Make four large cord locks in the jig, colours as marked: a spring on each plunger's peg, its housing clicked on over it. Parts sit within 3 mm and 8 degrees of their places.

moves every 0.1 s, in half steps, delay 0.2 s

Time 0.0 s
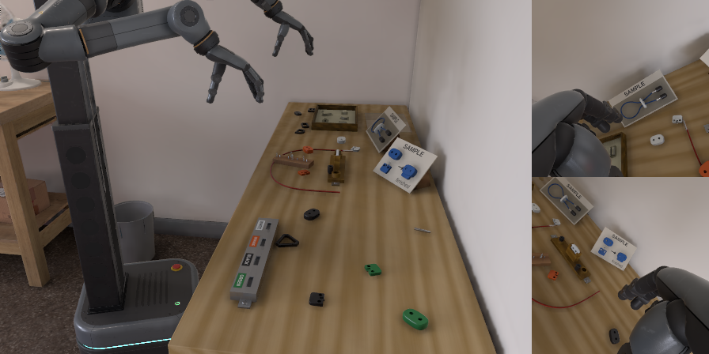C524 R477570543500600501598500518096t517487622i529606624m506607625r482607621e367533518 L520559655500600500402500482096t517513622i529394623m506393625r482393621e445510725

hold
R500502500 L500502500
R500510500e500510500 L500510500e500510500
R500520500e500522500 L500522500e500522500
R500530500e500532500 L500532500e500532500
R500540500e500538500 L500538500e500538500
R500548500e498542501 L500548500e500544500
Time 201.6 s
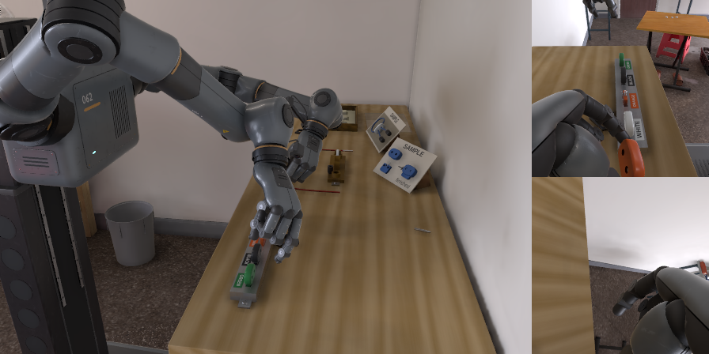C524 R496606428459590486551509414034t517511624i527581625m506544575r487540567e440510410 L505617518439579506494487599026t516483623i526427625m506455563r486458556e471576593

L477522396498506528500
L480522404499506526500
L481520415497504524500
L486516436498504518500
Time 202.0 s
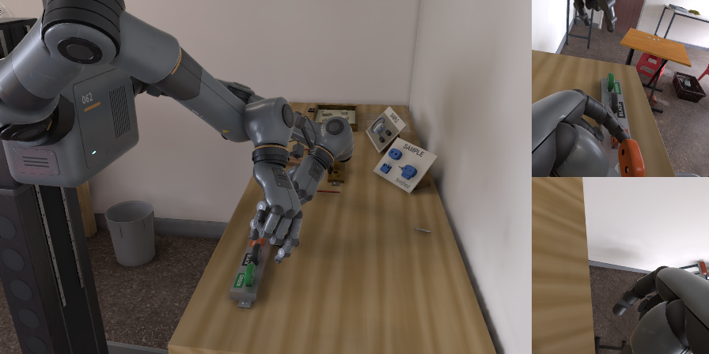C524 R496606428459590486551509414034t517511624i527581625m506544575r487540567e440510410 L500621495423563509502488599026t516483623i526427625m506455563r486458556e478583571

L491512460498502511500
L496506481
L497502495500500500500
hold
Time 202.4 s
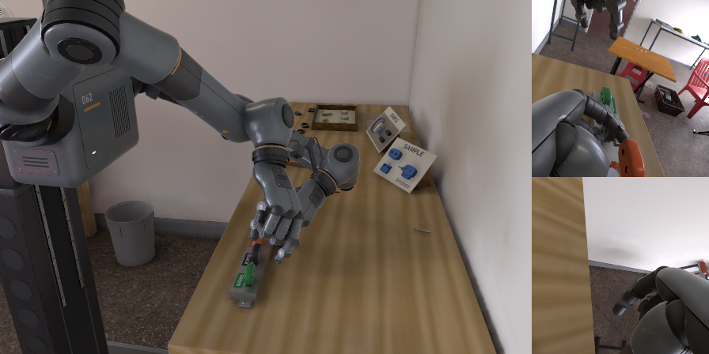C524 R496606428459590486551509414034t517511624i527581625m506544575r487540567e440510410 L497624482416553511506490599026t516483623i526427625m506455563r486458556e478586560

hold
L501504502
L503506500502502499500
L503508500
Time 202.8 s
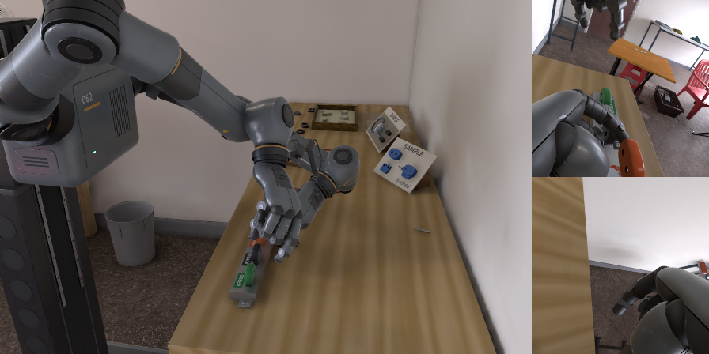C524 R496606428459590486551509414034t517511624i527581625m506544575r487540567e440510410 L497624482416553511506490599026t516483623i526427625m506455563r486458556e478586560

L501506502502502499500
L501504502
hold
hold
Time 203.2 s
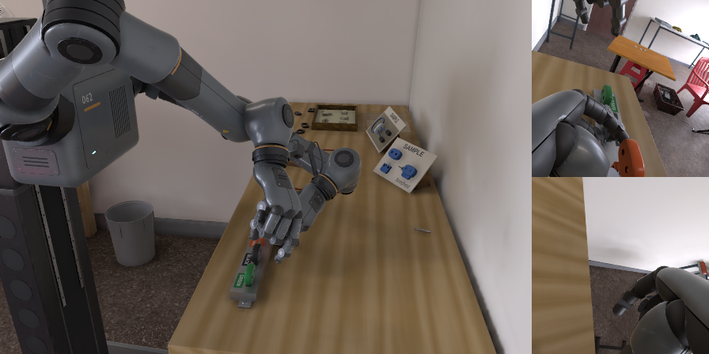C524 R496606428459590486551509414034t517511624i527581625m506544575r487540567e440510410 L498625483416554513508489599026t516483623i526427625m506455563r486458556e479585558

hold
L499502498
L499506498
L500510500
L500510500
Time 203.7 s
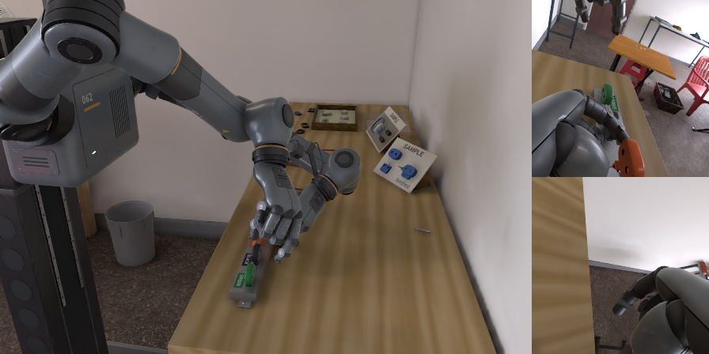C524 R496606428459590486551509414034t517511624i527581625m506544575r487540567e440510410 L498626482417554513508489599026t516483623i526427625m506455563r486458556e479586558

L498510501
L498510501
L500512500
L500512500
